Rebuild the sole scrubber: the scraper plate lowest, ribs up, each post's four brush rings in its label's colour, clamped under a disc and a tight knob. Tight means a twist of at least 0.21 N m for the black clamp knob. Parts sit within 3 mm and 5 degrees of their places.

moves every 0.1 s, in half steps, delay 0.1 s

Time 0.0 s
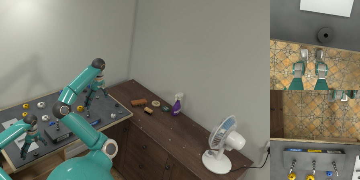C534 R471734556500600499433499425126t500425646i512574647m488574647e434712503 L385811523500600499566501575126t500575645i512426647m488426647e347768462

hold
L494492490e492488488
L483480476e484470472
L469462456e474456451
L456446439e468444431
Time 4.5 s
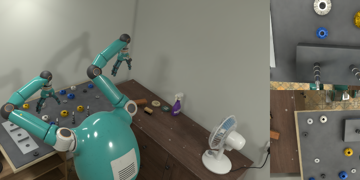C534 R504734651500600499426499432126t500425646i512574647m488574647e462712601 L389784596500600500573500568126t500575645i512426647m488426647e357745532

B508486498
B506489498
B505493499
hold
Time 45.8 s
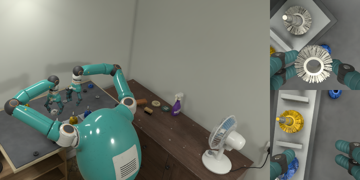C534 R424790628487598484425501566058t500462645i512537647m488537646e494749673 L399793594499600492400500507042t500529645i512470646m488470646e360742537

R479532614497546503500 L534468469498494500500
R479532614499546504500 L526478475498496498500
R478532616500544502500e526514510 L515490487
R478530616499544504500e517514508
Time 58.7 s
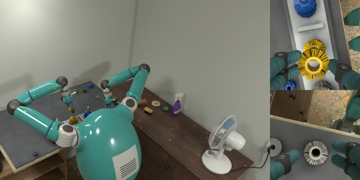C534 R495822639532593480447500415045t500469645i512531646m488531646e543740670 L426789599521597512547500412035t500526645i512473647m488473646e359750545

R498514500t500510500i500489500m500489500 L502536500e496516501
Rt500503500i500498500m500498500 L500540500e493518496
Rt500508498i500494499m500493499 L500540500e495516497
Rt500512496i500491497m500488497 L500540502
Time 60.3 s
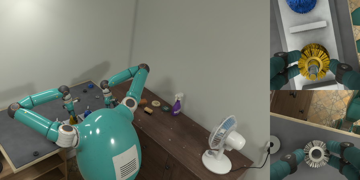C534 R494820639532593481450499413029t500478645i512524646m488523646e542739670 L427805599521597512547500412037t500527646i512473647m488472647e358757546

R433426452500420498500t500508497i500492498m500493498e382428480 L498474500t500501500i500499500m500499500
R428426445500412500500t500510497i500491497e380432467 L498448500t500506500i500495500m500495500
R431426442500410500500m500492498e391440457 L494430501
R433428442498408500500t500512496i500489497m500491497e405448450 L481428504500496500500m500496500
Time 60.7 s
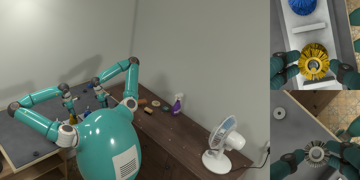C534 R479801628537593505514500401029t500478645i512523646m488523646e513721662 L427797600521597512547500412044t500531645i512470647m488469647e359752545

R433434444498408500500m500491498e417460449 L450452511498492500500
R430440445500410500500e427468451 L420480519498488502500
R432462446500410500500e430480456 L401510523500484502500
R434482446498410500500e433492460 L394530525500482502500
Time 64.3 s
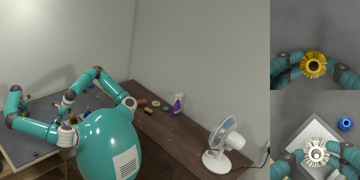C534 R406799580462593501503500600029t500477645i512523646m488523646e461741646 L337827619509598515585500447028t500523645i512477646m488477646e354772540

Rt500503500i500498500m500498500 L500480500
R500500500t500499500i500501500m500501500 L504464499
Rt500497500i500502500m500502500 L515458495
R500494500t500499500i500500499m500500499 L529460490
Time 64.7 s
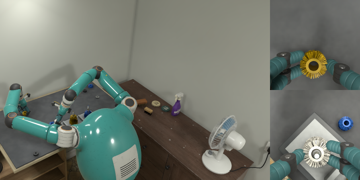C534 R406799580462593501503500600031t500476645i512525647m488524646e461741646 L338822619509598515585500447028t500523645i512477646m488477646e354769539

R502472502t500499500i500501500m500501500 L544462487
R501450506t500494500i500506500m500506500 L557464482e496474472
R505444522t500487500i500512501m500513501 L570468479
R511454543500500498500m500511500 L579470477
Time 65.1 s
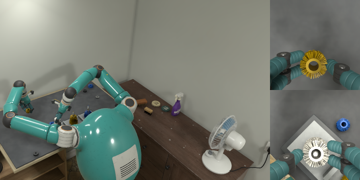C534 R407792582462593501503500600038t500472645i512528646m488527646e464737647 L349814616509599515585500447028t500523645i512477646m488477646e353764533

R516472575i500507500e552496551 L581468477
R520494603499500496500m500503500e567512568 L581468477
R525510616 L583470478
R527522617501500496500 L581474475
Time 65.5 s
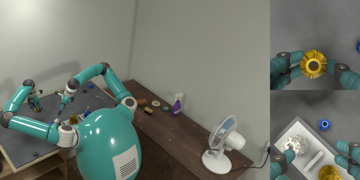C534 R410787597464593501503501600057t500463645i512536647m488536646e474737657 L365807611509598515585501447028t500523645i512477646m488477646e353761529

R526520614501500496500 L581466475
R524522614501500496500 L581468475
R523524616501500496500 L581470475
R525524616 L581470475e506474508
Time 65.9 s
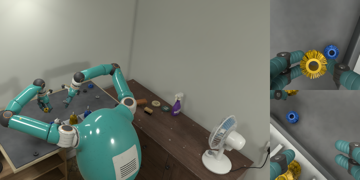C534 R416792622466594500503501600057t500462645i512537647m488537646e491746670 L383801606509599515585501447028t500523645i512477646m488477646e354757528

R525524616501500496500 L581470475498500498500e508472512
R525524616e567520519 L583468476e510474521
R525524616501500496500e562518514 L583470476e510474527
R524522614e553518510 L579470477e512470527
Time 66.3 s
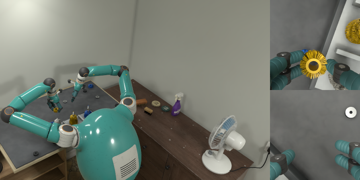C534 R421798648469595500503501600057t500462645i512537647m488537646e508752677 L401794601509599515585500447028t500523645i512477646m488477646e356751531

R524526614501500496500 L575476478
R525526616 L570480479
R525524616500502498500 L559488483
R526524614500502498500 L546494486
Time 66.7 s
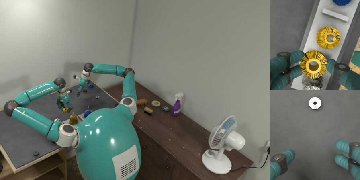C534 R428804677471596500502501600057t500462645i512537647m488537646e519758679 L419788595509598515585500447028t500523645i512477646m488477646e360744539

R526524614501500496500 L525498491
R523524616 L507500497
R524524614501500496500
R524524614
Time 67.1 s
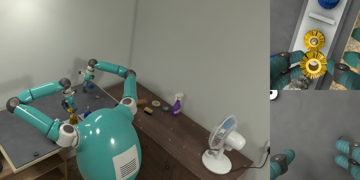C534 R433809703473596499503501600057t500462645i512537647m488537646e519762680 L424788594509598515585500447028t500523645i512477646m488477646e360743541

R524524614503500497500
R525524610503500497500
R519524588
R511522562502500498500
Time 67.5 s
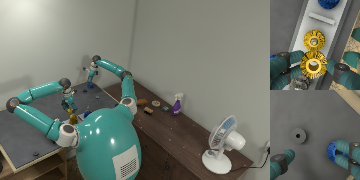C534 R439814727475597499503501600057t500462645i512537647m488537646e509766680 L424788594509598515585500447028t500523645i512477646m488477646e360743541

R505512532
R500504510
hold
hold
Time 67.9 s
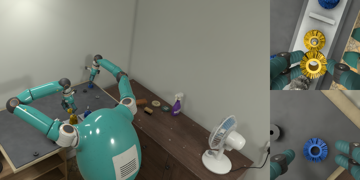C534 R440817733476597500502501600057t500462645i512537647m488537646e505767679 L424788594509598515585500447028t500523645i512477646m488477646e360743541

R502516500 L511504517
R504534499t500504500i500497500m500497500 L520508531
R504540499t500503500 L518514529
R502534500t500503500 L512518519
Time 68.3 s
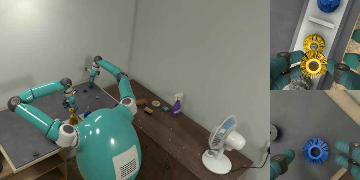C534 R441822733476597500502500600055t500464645i512536647m488536646e507770680 L427789598509599514585500447028t500523645i512477646m488477646e362744547

R500522498t500507499i500494499m500494499 L506528508
R500512498t500507500i500493500m500493500 L502534502e496510501
R500504500t500501500i500499500m500499500 L500536500
Rt500506500i500495500m500495500 L500536500
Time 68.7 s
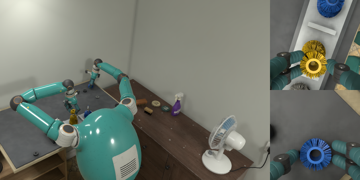C534 R441826733476597500502500600042t500470645i512530646m488530646e508771680 L428795600509599515585500447028t500523645i512477646m488477646e362746549

Rt500504500i500496500m500496500 L500530500
L500518500
Rt500499500i500496500m500501500 L500508500
Rt500504499i500498499m500497499
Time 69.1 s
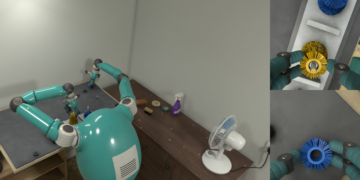C534 R441826733476597500503500600038t500472645i512527646m488528646e508771680 L428801600509598515585500447028t500523645i512477646m488477646e361749549

Rt500509498i500494499m500494499
Rt500512497i500493498m500492498
R500496500t500509498i500494499m500494499 Lt500491497i500507498m500507498
R500476498t500509498i500493499m500493499 Lt500497499i500502499m500502499
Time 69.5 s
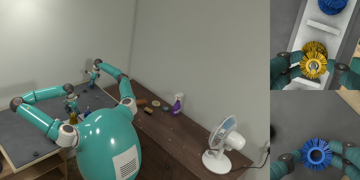C534 R441826733476597500503500600036t500474645i512527646m488527646e508771680 L428801600509598515585500447028t500523645i512477646m488477646e361749549

R502452490500498500500m500492499 L500500500t500501500i500499500m500499500
R504446466500492500500t500509497i500492498 L500498500t500502500i500498500m500498500
R510454439500486500500t500510497m500492498e557468502 L500494500t500501500i500499500m500499500
R514460411500480500500 L500476500t500501500i500498500m500498500
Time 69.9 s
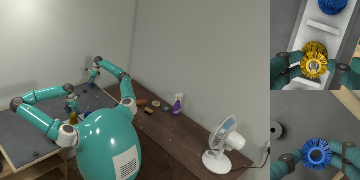C534 R442817727476597500498500600036t500474645i512526646m488527647e515765680 L428800600509598515585500447032t500525645i512475646m488475646e361749549

R516464391498474500500t500511497i500491498m500491498 L498458500500496500500t500507500i500494500m500494500
R518466383498472500500t500513496m500490497 L488452499500488500500t500509500i500492500m500492500
R518466383498472500500 L477458501500478500500
R516466385498472500500 L465468500500468500500
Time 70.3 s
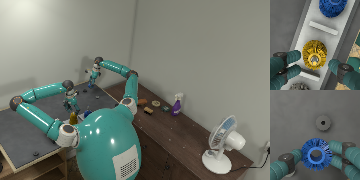C534 R445810707476597496482499598035t500474645i512526646m488527646e526761679 L427793600509598515587500451042t500530645i512471646m488471646e362745548

R516464385498472500500i500490498m500490498 L455478500500460500500i500498500e494482464
R516464383496472499500 L444492502500448500500e492488461
R516464383496470499500 L438510502500440500500e490496461
R516468383498470500500 L436538500498440500500e487510466
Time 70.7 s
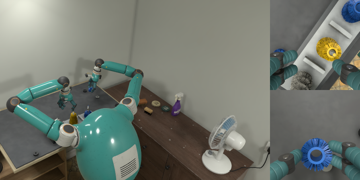C534 R449801678478597491460500591035t500474645i512526647m488527646e535755677 L415788600503598517599500486049t500534645i512467646m488467646e360742538

R516464385498472500500 L438558501500442500500
R516464383498472500500 L440570501500444500500
R514462382498472500500 L442572501500446500500
R514464382498472500500e476476497 L446570502500448502500e492518488
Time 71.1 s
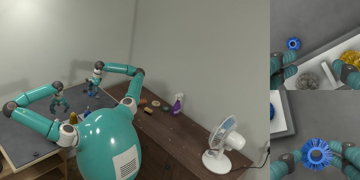C534 R453793652480597487441499581035t500474645i512526647m488527646e534752676 L401801600496599516596499530050t500534645i512467646m488467646e357748532

R515468389498472500500e470472497 L452566502500454502500e490522490
R513476407498476500500 L461556501502462500500
R507482430498482500500 L471544500502472500500
R504492462 L484526500500486500500
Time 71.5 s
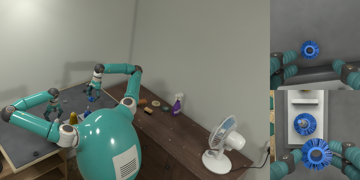C534 R456787630484597483427499568035t500474645i512526647m488527646e528747676 L392815600490599514581499559050t500534645i512467646m488467646e355753531

R501498488
hold
L502500500500500502500
R500500500498500500500 L500500500
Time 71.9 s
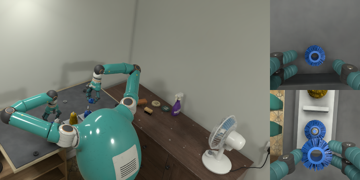C534 R456786627484597482426500567035t500474645i512526647m488527646e527746676 L390817600490599514579500562050t500534645i512467646m488467646e355754531

hold
R497500497 L500502500
R485502482 L500518502t500497500i500503500m500502500
R474506470 L498536502
